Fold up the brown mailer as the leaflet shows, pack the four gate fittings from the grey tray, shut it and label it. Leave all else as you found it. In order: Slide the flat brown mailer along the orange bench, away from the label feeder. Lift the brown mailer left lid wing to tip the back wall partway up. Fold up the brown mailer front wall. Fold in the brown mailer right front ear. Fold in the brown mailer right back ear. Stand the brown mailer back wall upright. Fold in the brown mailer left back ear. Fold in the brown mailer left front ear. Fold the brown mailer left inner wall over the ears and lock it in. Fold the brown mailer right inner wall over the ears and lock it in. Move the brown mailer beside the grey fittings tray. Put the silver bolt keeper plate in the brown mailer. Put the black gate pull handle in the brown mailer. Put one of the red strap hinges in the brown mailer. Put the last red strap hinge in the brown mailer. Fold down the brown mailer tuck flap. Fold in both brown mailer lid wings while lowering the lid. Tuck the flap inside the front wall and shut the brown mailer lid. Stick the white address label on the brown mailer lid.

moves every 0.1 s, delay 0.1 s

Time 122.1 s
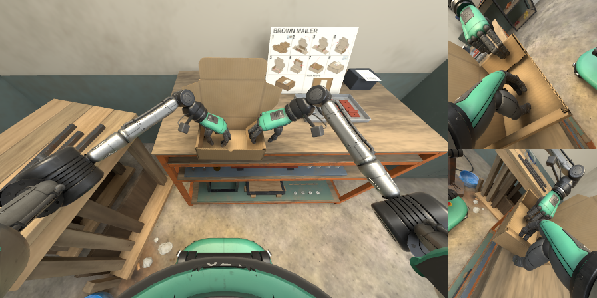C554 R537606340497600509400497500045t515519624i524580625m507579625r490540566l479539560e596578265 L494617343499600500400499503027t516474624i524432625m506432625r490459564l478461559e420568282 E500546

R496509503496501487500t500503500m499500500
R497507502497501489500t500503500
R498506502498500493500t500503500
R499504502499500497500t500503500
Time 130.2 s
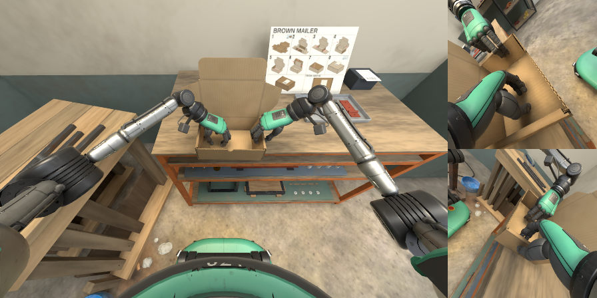C554 R538607340492600504400492500016t515544624i523575625m506575625r490543556l478542551e595578266 L494617343499600500400499503027t516474624i524432624m506432625r490459564l478461559e420567281 E500546

Rt502519492i500492499m500492498r500499502l501499502
Rt504532482i499485497m499485495
Rt506538476i499481495m499481493r499500500l500500501
Rt506536477r500501498l500501499
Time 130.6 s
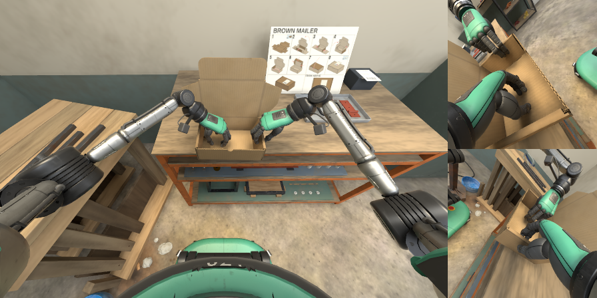C554 R538607340492600504400492500012t515547623i523573625m506573624r490542558l479541553e595578266 L494617343499600500400499503027t516474624i524432624m506432625r490459564l478461559e420567281 E500546

R498500502
Ri498483496l500501498
hold
hold
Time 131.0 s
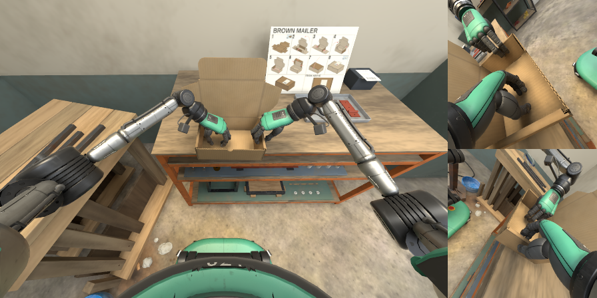C554 R539607340492600504400492500009t515547623i524571624m506571624r490543557l478542552e595578266 L494617343499600500400499503027t516475624i524433624m506433625r490459564l478461559e420567281 E500546

hold
R499500502500500502500
R500500502500500504500
R501500502500500505500
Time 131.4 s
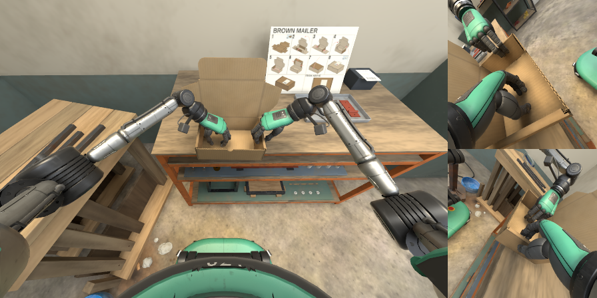C554 R539607339491599504400491500009t515547623i523571624m506571624r490543556l478542551e595578266 L494617343499600500400499503027t516474624i524432624m506433625r490459564l478461559e420567281 E500546

R501499502500500505500
R501499502500500505500
R501499502500500505500
hold
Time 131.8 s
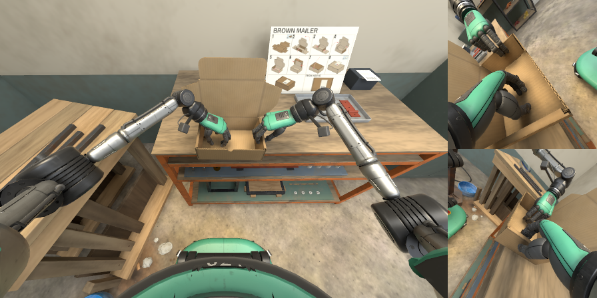C554 R539607339484599504401484500008t515548623i523571625m506571624r490543556l478542551e596579264 L494617343499600500400499503027t516474624i524432624m506432625r490459564l478461559e420567281 E500546

hold
hold
hold
hold
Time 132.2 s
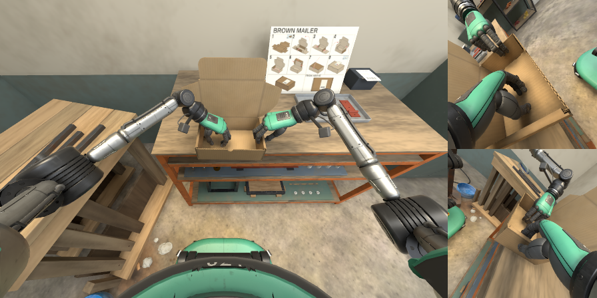C554 R539607339483598504402483500006t515549622i523570625m506571624r490543556l478542551e596579264 L494617343499600500400499503027t516474624i524432624m506433625r490459564l478461559e420567281 E500546

hold
Rt506535479i499484495m500484494
hold
hold
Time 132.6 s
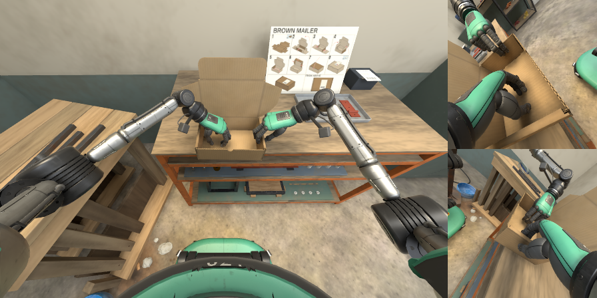C554 R539607339483598504402483500004t515550622i524569624m506569624r490543556l478542551e596579264 L494617343499600500400499503027t516475624i524433624m506433625r490459564l478461559e420567281 E500546

R498501501499500494500
R497504501499500488500t504527485i498489497m499488496r499500499
R496506502499501484500t503519490i498492498m499492497
R497508501499501484500t502515493i499495499m499494498
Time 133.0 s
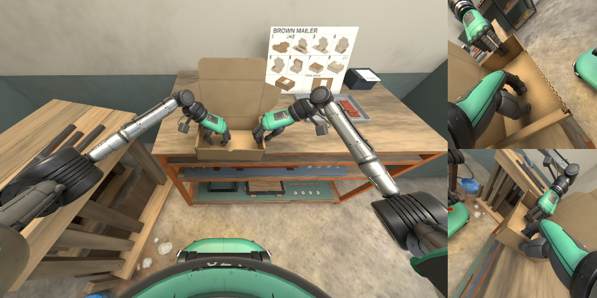C554 R539607340493600504400492500004t515551623i523569624m506569624r490543556l478542551e595578265 L494617343499600500400499503027t516475624i524433624m506433625r490459564l478461559e420567282 E500546

R498509502499500488500t502512495i500496500m500496499
Rt502510496i500498500m500497500
Rt502509496i500498500m500498500
Rt501508497i500499500m500499500
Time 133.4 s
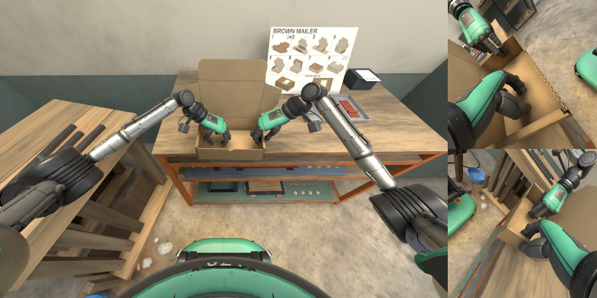C554 R539608340505600505400505500005t516550623i524570625m506570624r489543556l478542551e595577269 L494617343499600500400499503027t516474624i523432624m506432625r490459564l478461559e420568282 E500546

Rt501507498
R500509501t500506498
R500511501
R500513501t500507497m500498500
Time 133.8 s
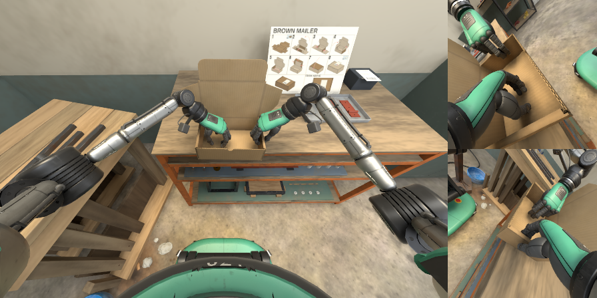C554 R539608340505600505400505500006t516549623i524570625m506570624r489543556l478542551e595577268 L494617343499600500400499503027t516474624i523432624m506432625r490459564l478461559e420568282 E500546

R501515501
R501517501
R501519501t500509497
R502520501
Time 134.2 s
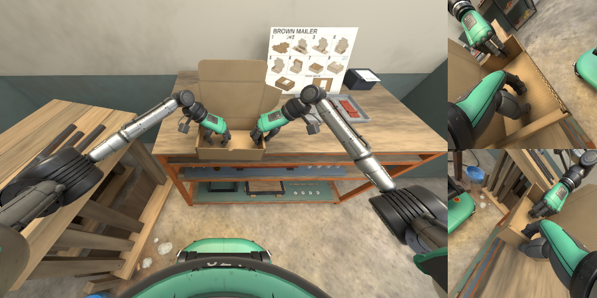C554 R539609341504600506400504500006t516548624i524570625m506569624r489543555l478542550e595577268 L494617343499600500400499503027t516474624i523432625m506432625r490459564l478461559e420568282 E500546

R502520501
R502521500
R502521500
hold
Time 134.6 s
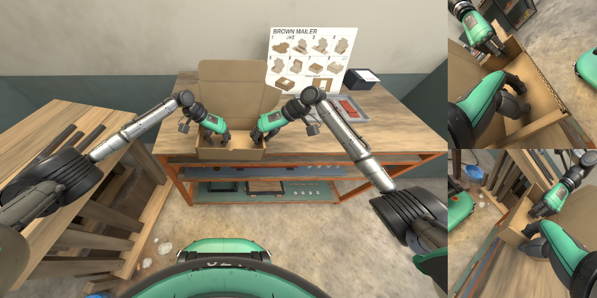C554 R539609341504600508400504500006t516548624i524569625m506569624r490543554l478542550e595577268 L494617344499600500400499503027t515474624i523432625m506432625r490459564l478461559e420568282 E500546

hold
R502519500 L497503500
R502517500 L496488500
R502515500 L496464500501499500500
R503513500495501498500 L494444500503498499500t500502500i500499500m500499500r500500502l501500501
